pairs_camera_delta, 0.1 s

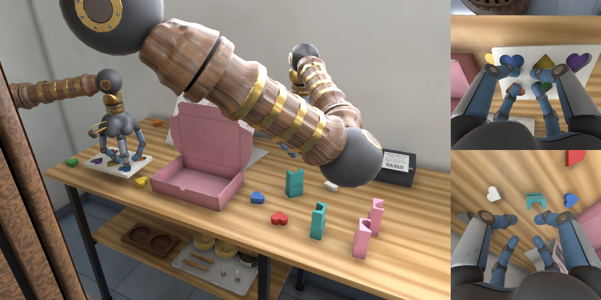R 231 -8 1019, 4 88 47, -87 -19 45, 55, tips 0 -38 179, 37 0 179, 0 37 179, -37 0 179. L -359 30 1150, 4 88 47, -96 17 -24, 34, tips 0 25 177, 30 0 179, 0 -28 178, -28 2 178. Base. Camera 1425, -4 -88 -47

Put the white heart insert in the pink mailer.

R: position x=+0 y=+0 z=+0 rotation rx=+0.1 ry=+0.0 rz=+0.0 grip=+1 thumb thumb_x=+0 thumb_y=+0 thumb_z=-1 index index_x=+0 index_y=+0 index_z=+0 middle middle_x=+0 middle_y=+0 middle_z=+0 ring ring_x=+0 ring_y=+0 ring_z=+0 | L: position x=+40 y=-13 z=-25 rotation rx=+0.0 ry=+0.0 rz=+0.1 grip=-15 thumb thumb_x=+0 thumb_y=-8 thumb_z=-4 index index_x=-15 index_y=+0 index_z=-7 middle middle_x=+0 middle_y=+14 middle_z=-7 ring ring_x=+14 ring_y=-3 ring_z=-7 | base forward=+0 left=+0 turn_left=+0.0
